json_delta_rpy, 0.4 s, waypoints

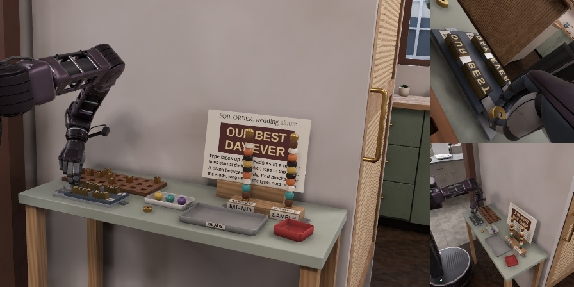R 396 -16 31, 0 0 -100, -86 -51 0, 15, tips 12 26 104, 17 54 105, 4 54 105, -8 34 52, -17 33 47. Base. Camera -600 -1058 462, 84 49 -21, 51 -86 5

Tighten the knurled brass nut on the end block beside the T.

{"arm": {"position": {"x": -1.5, "y": 1.2, "z": 0.5}, "rotation": {"roll": 0.1, "pitch": 0.1, "yaw": -6.0}, "grip": 0.01, "thumb": {"thumb_x": 4.8, "thumb_y": 31.7, "thumb_z": -16.2}, "index": {"index_x": 0.4, "index_y": -17.9, "index_z": -6.9}, "middle": {"middle_x": 0.6, "middle_y": -17.3, "middle_z": -7.9}, "ring": {"ring_x": 0.1, "ring_y": -0.1, "ring_z": -3.2}, "little": {"little_x": 0.0, "little_y": 0.0, "little_z": -2.4}}, "base": {"forward": -0.1, "left": 0.0, "turn_left": 0.0}}
